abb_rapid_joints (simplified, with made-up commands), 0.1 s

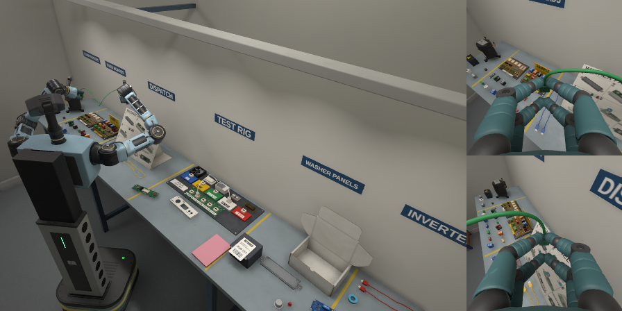R joints 90 47 -49 106 70 -83 121, 574 -150 421, 76 31 -58, 38 -92 1, 0, tips 19 -8 131, 19 8 132, -19 5 131, -19 -4 131. L joints 83 33 -40 108 48 -102 133, 574 161 418, 81 -9 -57, -10 -99 1, 1, tips 19 9 131, 19 -8 130, -19 -5 132, -19 5 132. Torso joints 708. Base. Camera -1122 -907 1219, 82 3 -57, 7 -100 5
T_ROB_R: MoveAbsJ [89.8,46.6,-49.1,105.9,69.7,-83.3,121.0], v10, fine, tool0;
T_ROB_R: g_MoveTo 0.0;
T_ROB_R: Set_thumb [18.9,-7.8,131.5];
T_ROB_R: Set_index [18.6,8.3,132.4];
T_ROB_R: Set_middle [-18.6,5.4,130.7];
T_ROB_R: Set_ring [-18.6,-4.1,130.8];
T_ROB_L: MoveAbsJ [82.9,33.2,-40.1,107.8,47.6,-102.2,132.7], v10, fine, tool0;
T_ROB_L: g_MoveTo 0.6;
T_ROB_L: Set_thumb [18.5,9.0,130.8];
T_ROB_L: Set_index [18.6,-7.8,130.5];
T_ROB_L: Set_middle [-18.6,-4.7,131.9];
T_ROB_L: Set_ring [-18.6,4.6,131.7];
Set_torso [707.6];
Set_base [0.0,0.0,0.0];

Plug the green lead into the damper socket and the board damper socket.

T_ROB_R: MoveAbsJ [89.7,46.9,-48.9,106.2,70.0,-83.3,121.0], v400, fine, tool0;
T_ROB_R: Set_thumb [18.9,19.0,114.6];
T_ROB_R: Set_index [18.6,-30.9,103.3];
T_ROB_R: Set_middle [-18.6,-28.7,104.7];
T_ROB_R: Set_ring [-18.6,30.8,103.8];
T_ROB_L: MoveAbsJ [83.1,32.9,-40.3,107.9,47.5,-102.5,132.9], v400, fine, tool0;
T_ROB_L: g_MoveTo 0.0;
T_ROB_L: Set_thumb [18.7,-15.7,116.0];
T_ROB_L: Set_index [18.6,27.8,104.5];
T_ROB_L: Set_middle [-18.6,32.1,102.1];
T_ROB_L: Set_ring [-18.6,-31.5,102.3];
Set_base [-13.8,-30.0,-3.3];
